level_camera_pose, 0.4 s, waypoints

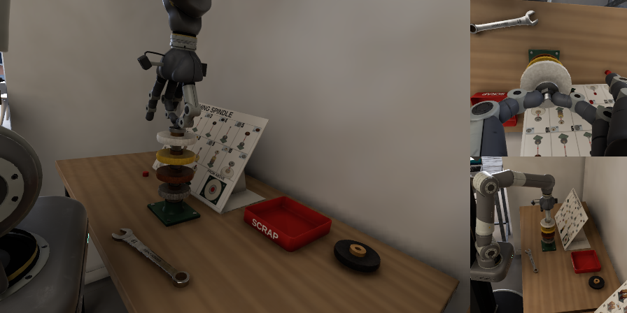R -131 129 671, -4 100 5, -63 -7 78, 12, tips 0 -21 158, 30 99 174, 0 15 160, -30 111 169. Camera 374, 3 28 96, 99 -11 0
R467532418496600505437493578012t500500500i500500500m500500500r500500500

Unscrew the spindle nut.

R467532418493600501401493516000t500504498m500493497r500501500
